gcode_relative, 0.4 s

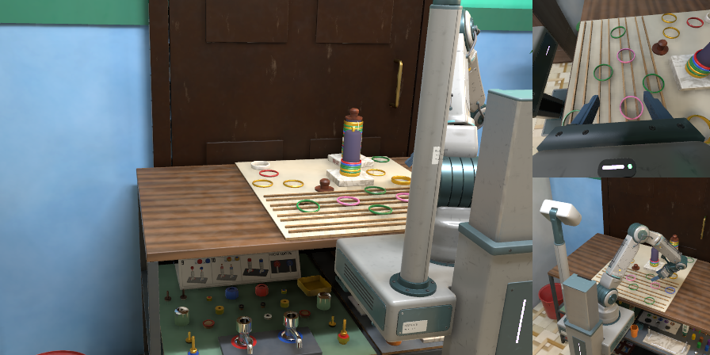R 463 -129 120, 1 71 -71, 100 1 2, 80. Base. Camera -997 682 599, 92 -23 -31, -23 -97 3

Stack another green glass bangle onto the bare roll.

G91 G1 X-88.3 Y-15.5 Z-23.0
